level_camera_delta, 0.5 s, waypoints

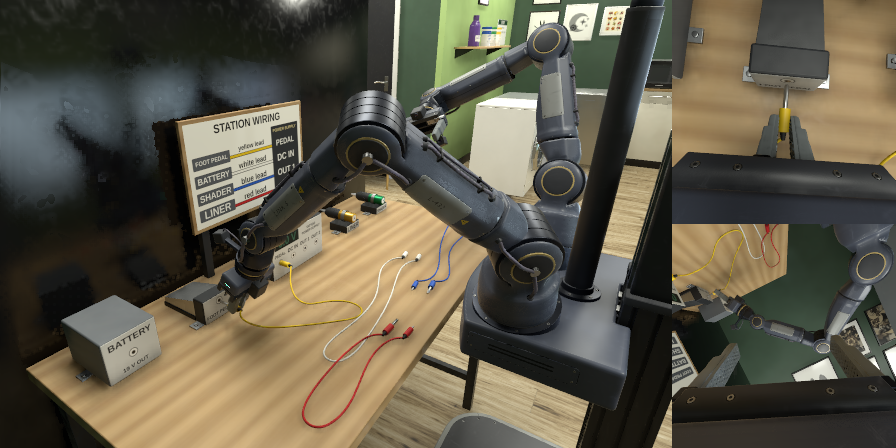R 194 232 1065, -40 31 -86, 79 -36 -50, 110. L -224 526 783, -38 89 26, 56 0 83, 12. Base. Camera 1398, 0 39 92, 100 1 0

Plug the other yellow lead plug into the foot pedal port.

R500500500500500500500 L490499507500500500488 B500500500
